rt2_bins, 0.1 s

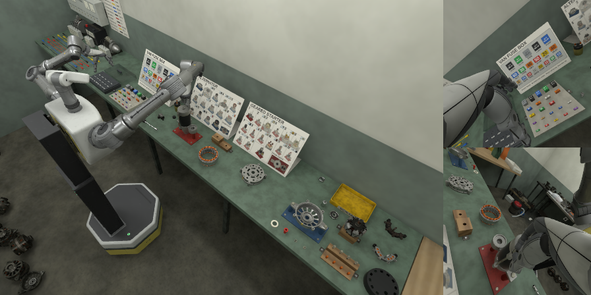R 621 -194 232, 0 0 -100, -82 -58 0, 0, tips 18 39 123, 19 62 124, 7 48 68, -11 46 60. L 432 457 305, 0 0 -100, -100 0 0, 104, tips 9 10 133, 25 -112 135, 6 -113 135, -11 -113 131. Base. Camera -165 -1180 1254, 49 43 -76, 68 -74 2

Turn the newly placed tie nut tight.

0 128 128 128 127 129 86 254 128 128 128 128 128 128 128 128 128 128 128 128 128 128 128 128 128 128 0 128 128 128 128 128 128 128 128 128 128 128 128 128 128 128
